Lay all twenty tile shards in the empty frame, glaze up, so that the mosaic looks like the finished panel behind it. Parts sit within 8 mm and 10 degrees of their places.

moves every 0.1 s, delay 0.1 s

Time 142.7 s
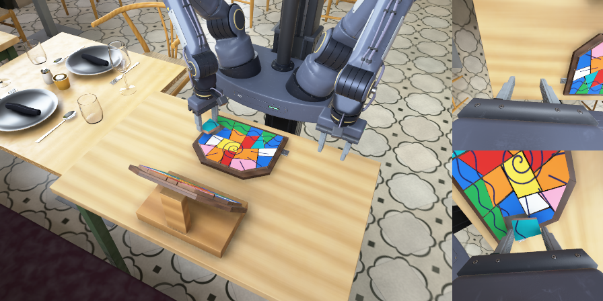C546 R479690457500600500429500429058e449573500 L567670403500600500415500552053e601560451

R508502506500494500500
R503500503 L500499501
hold
hold
hold
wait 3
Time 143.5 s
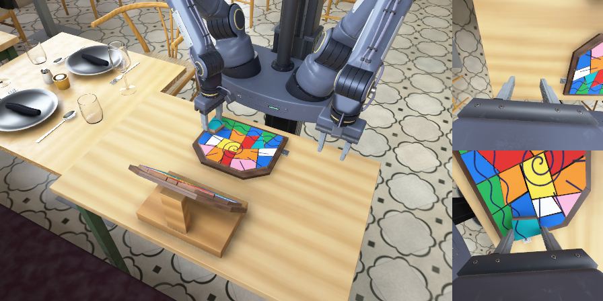C546 R482691459500600500435500424058e450573499 L567670403500600500415500553053e601560451

R499500500
hold
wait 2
R501502501
R501504502
R501506502
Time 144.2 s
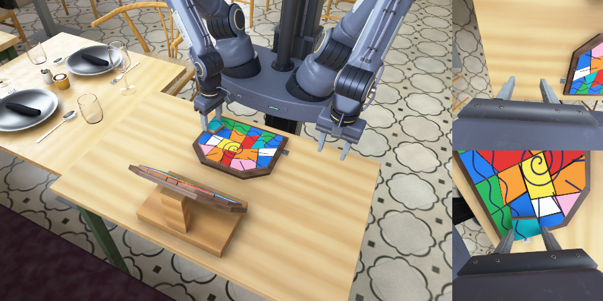C546 R482692459500600500435500424058e450574499 L567670403500600500415500553053e601560451

R500507501
R500506501
R500504501
R500502501
hold
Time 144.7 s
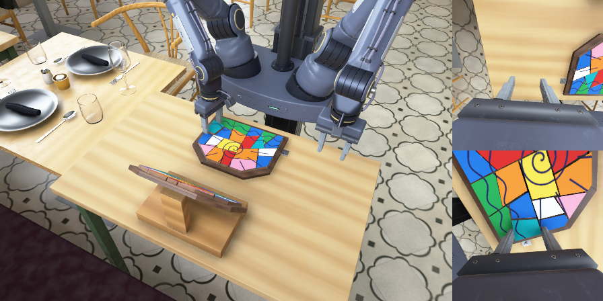C546 R482695459500600500435500424058e450575496 L567670403500600500415500553053e601560451

hold
hold
R500499501500500500516
hold
hold
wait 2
